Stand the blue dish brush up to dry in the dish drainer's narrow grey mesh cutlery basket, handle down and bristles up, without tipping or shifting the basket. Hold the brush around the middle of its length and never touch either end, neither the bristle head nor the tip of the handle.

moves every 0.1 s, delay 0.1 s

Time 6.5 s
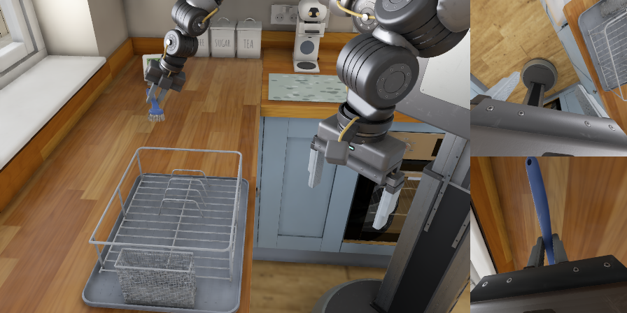C536 R437635509449586503585550516017e516535528 L544600357500600500435500576110e596494338

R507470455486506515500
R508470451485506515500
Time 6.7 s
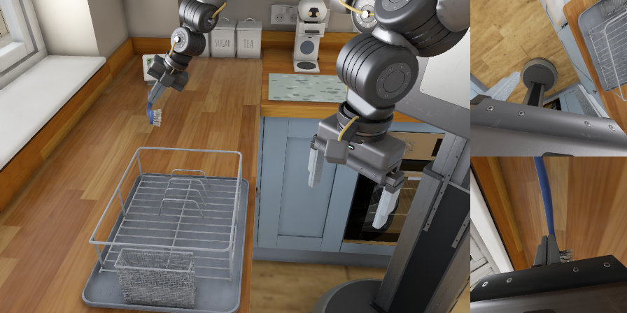C536 R439629501440580498580560507000e519531528 L544600357500600500435500576110e596494338

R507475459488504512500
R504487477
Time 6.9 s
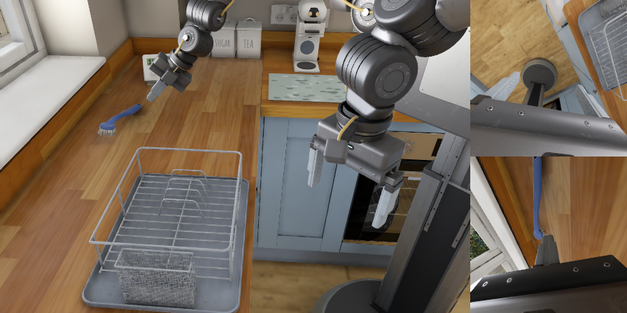C536 R440622490431572493572569495000e521529530 L544600357500600500435500576110e596494338

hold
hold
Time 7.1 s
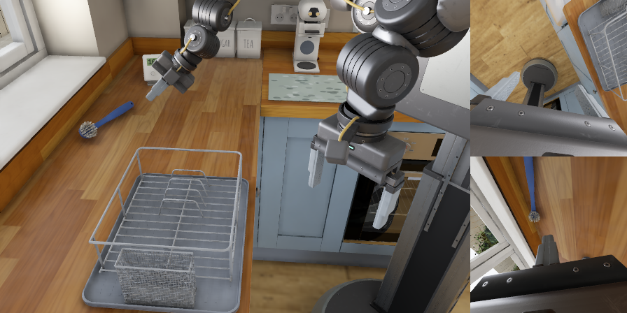C536 R441620486428569491570571492000e521529530 L544600357500600500435500576110e596494338

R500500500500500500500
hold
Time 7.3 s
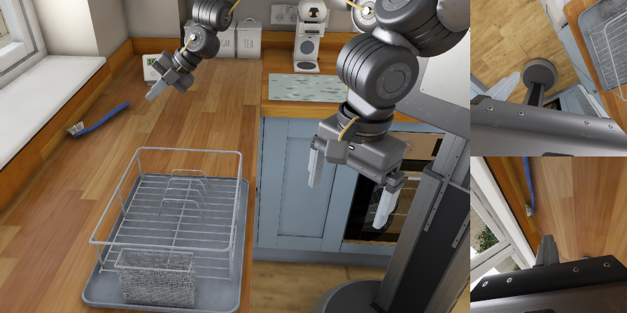C536 R441620486428569491570571492000e521529530 L544600357500600500435500576110e596494338

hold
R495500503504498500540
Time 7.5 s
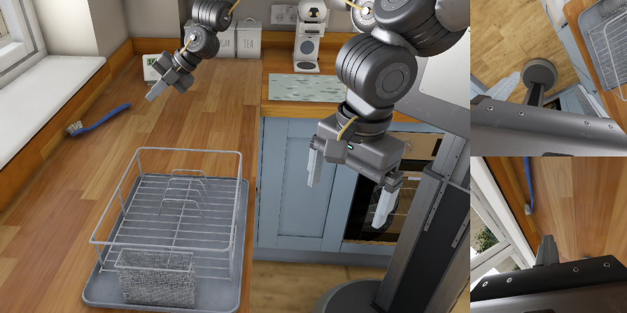C536 R441620486428569491570571492000e521529530 L544600357500600500435500576110e596494338

R488502507508496500540
R479504511512493499540
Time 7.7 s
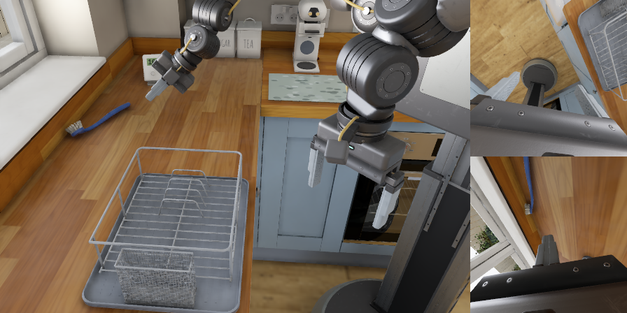C536 R440620487428569492569572495001e520530530 L544600357500600500435500576110e596494338

R474505512515491499533
R471506514517490499500
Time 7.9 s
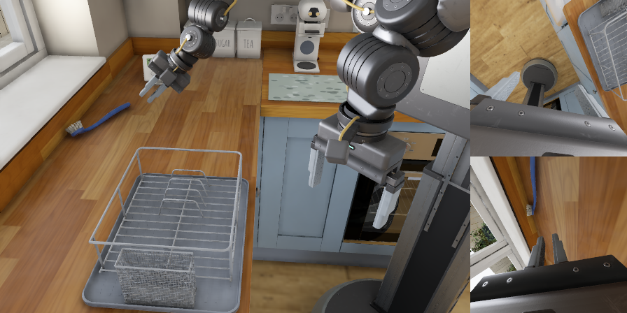C536 R436621489429570494570571505030e519533529 L544600357500600500435500576110e596494338

R471507514518490499500
R471508515519490499500
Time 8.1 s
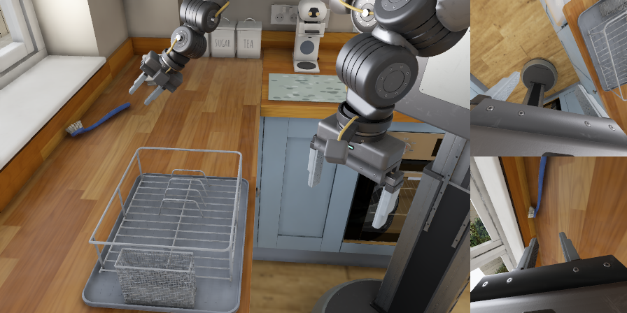C536 R430622491430571498570569518042e517538529 L544600357500600500435500576110e596494338

R470509515519490499500
R470510515519490500500
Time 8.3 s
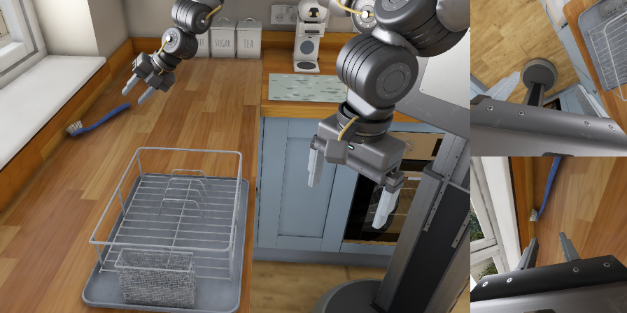C536 R424624494431572502569566531042e515546529 L544600357500600500435500576110e596494338

R471510517519490499500
R473512516519490499500
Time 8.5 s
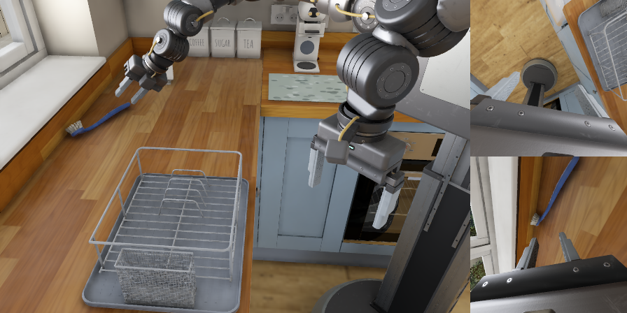C536 R419626497431572506567561543042e515560529 L544600357500600500435500576110e596494338

R473512513519489499500
R473513511519489499500
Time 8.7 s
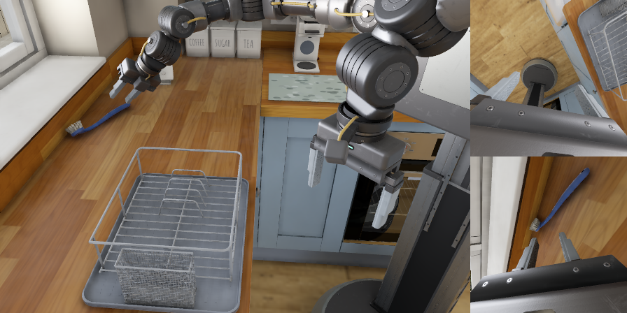C536 R415627500431572509565556552042e515567528 L544600357500600500435500576110e596494338

R473512511519489500500
R474513512519489500500
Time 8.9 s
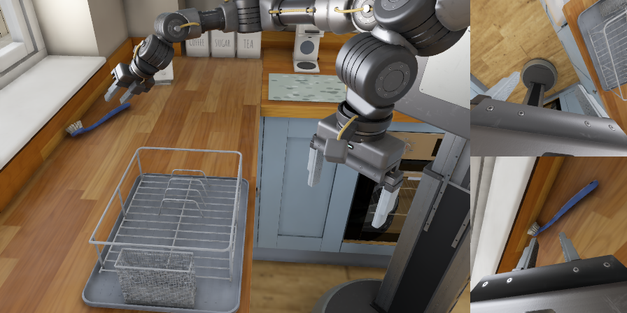C536 R408631503431571513560546565042e512576522 L544600357500600500435500576110e596494338

R475513512520489500500
R477513512520490500500
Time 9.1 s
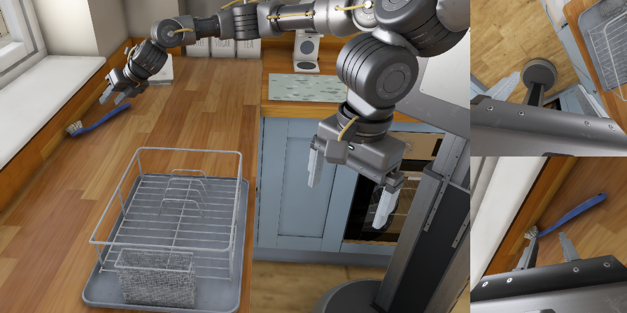C536 R405633505431570516557540572042e511578520 L544600357500600500435500576110e596494338

R478514511519490500500
R479514510519489500500
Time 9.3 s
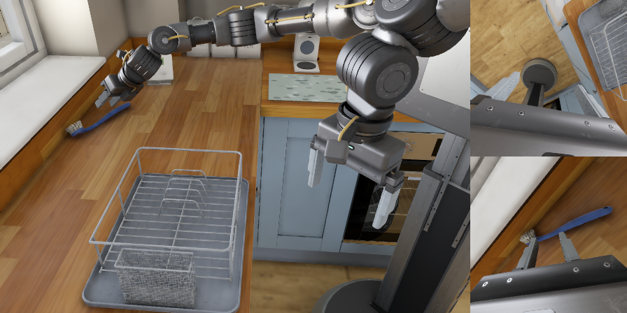C536 R399637507430568521550527582042e508581514 L544600357500600500435500576110e596494338

R480515510519489500500
R481516510518490500500
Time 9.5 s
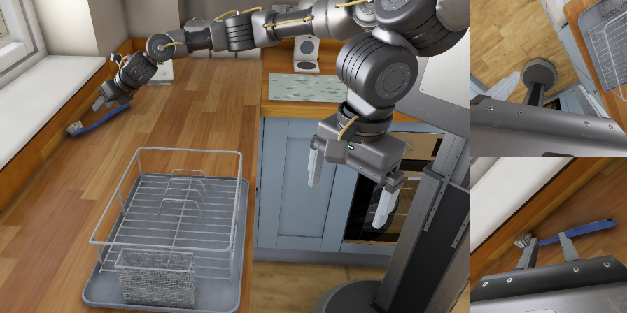C536 R396640509429566524544516588042e506583510 L544600357500600500435500576110e596494338

R482518509516492500500
R484518507510495501500
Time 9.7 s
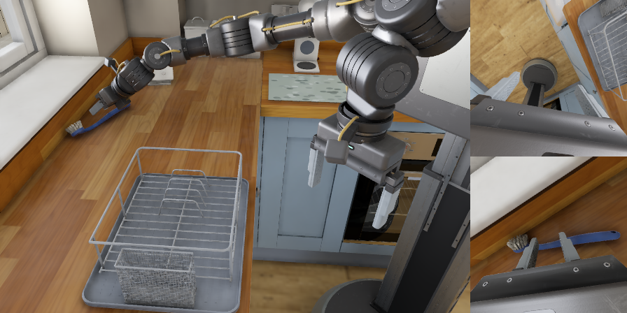C536 R393643511428564526540508591042e505584507 L544600357500600500435500576110e596494338

R487517506
R491514504501499501500
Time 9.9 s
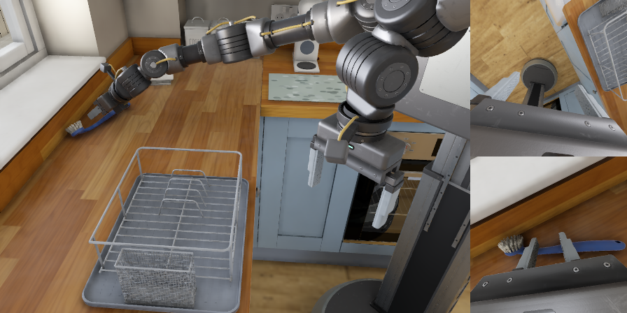C536 R389647512427562528536500593042e501588499 L544600357500600500435500576110e596494338

R495510503
R501505500
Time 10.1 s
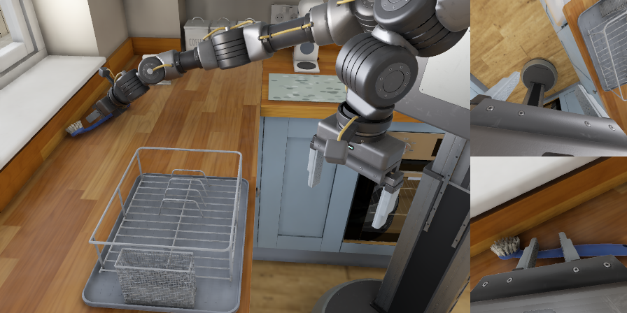C536 R388650513426562528535500594042e500588494 L544600357500600500435500576110e596494338

R507501498
R515499495
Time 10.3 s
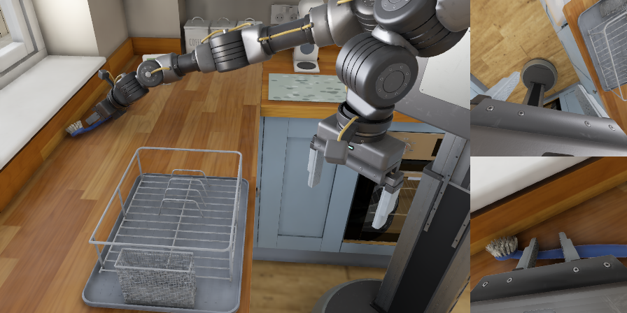C536 R388651513426562528535500594042e500589494 L544600357500600500435500576110e596494338

R522499493500498499500
R529499489499492496500
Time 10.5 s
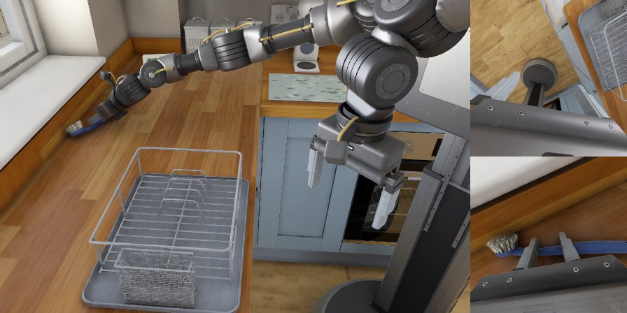C536 R391651512426562528535500594042e504589503 L544600357500600500435500576110e596494338

R534500488498486494500
R537500488498482492500
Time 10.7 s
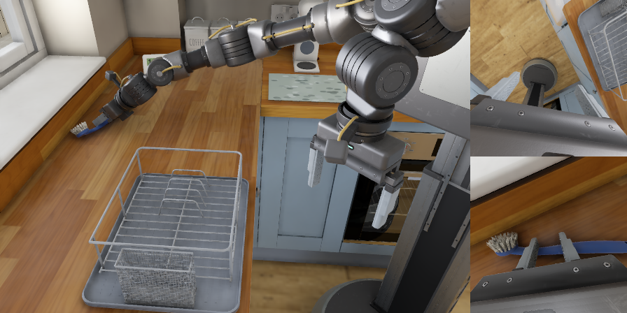C536 R396651510426564523530500595042e508586511 L544600357500600500435500576110e596494338

R538501490498481491500
R538500492499481490500
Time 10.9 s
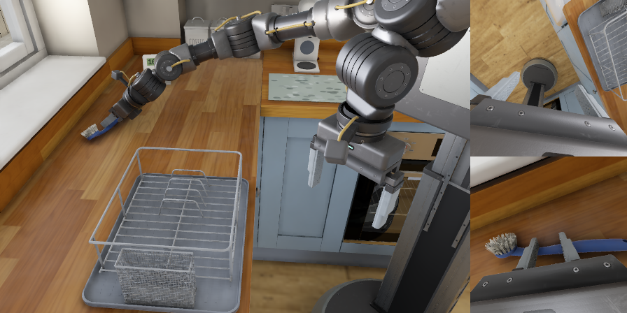C536 R403651507427567514518499598042e511581519 L544600357500600500435500576110e596494338

R539501494499482490500
R539501497500482490500
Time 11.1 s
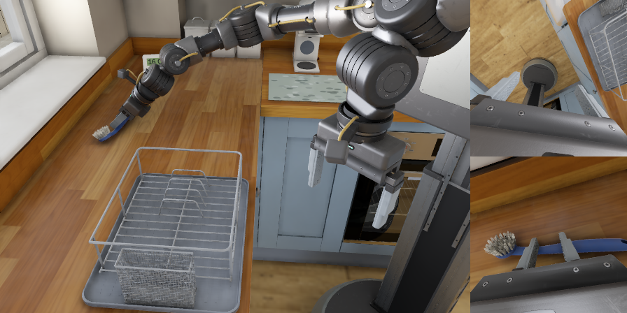C536 R410651506431572505506499600042e514574524 L544600357500600500435500576110e596494338

R540501499500481490500
R539501502501481490500
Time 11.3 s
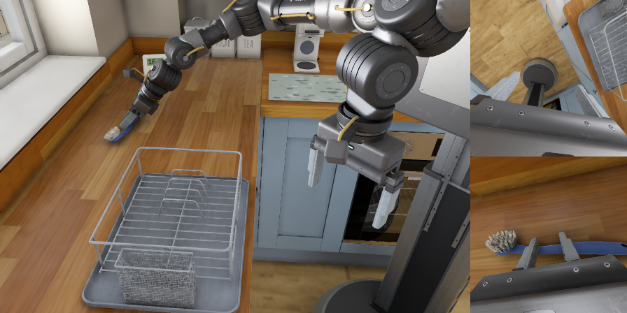C536 R416651505434575499498499600042e515570526 L544600357500600500435500576110e596494338

R539501504501481490500
R538501507502481491500
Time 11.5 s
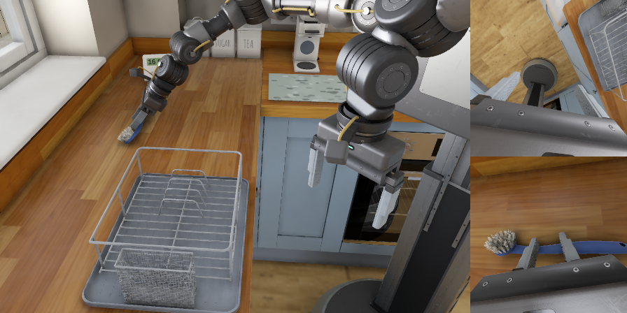C536 R425651506440580490482499598042e516559530 L544600357500600500435500576110e596494338

R538501509502481491500
R536501511503482491500
